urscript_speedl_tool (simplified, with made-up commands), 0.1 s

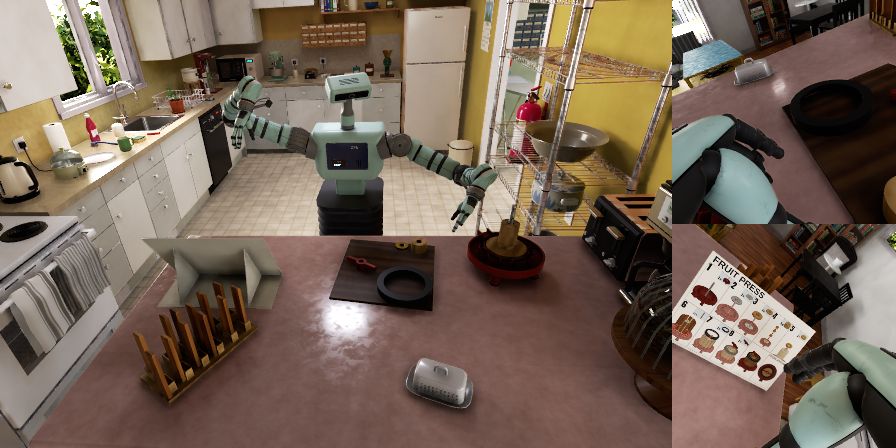R -368 458 1456, 0 100 0, -42 0 -91, 81, tips 13 -10 103, 18 89 104, 3 90 105. L 389 735 1247, -48 87 9, 19 0 98, 50, tips 12 3 105, 12 -82 106, 5 -36 62. Base. Camera 879, -3 50 87, 100 5 0

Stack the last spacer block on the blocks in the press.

right: speedl(in_tool([0.000, 0.000, 0.000, 0.00, 0.00, 0.00]), a=5)
right: rq_move(0)
right: set_thumb([0.000, 0.000, 0.000])
right: set_index([0.000, 0.000, 0.000])
right: set_middle([0.000, 0.000, 0.000])
left: speedl(in_tool([0.112, 0.036, 0.167, -0.28, 0.00, 0.49]), a=5)
left: rq_move(98)
left: set_thumb([0.000, 0.000, 0.000])
left: set_index([0.000, 0.000, 0.000])
left: set_middle([0.000, 0.000, 0.000])
set_base([0.000, 0.000, 0.00])
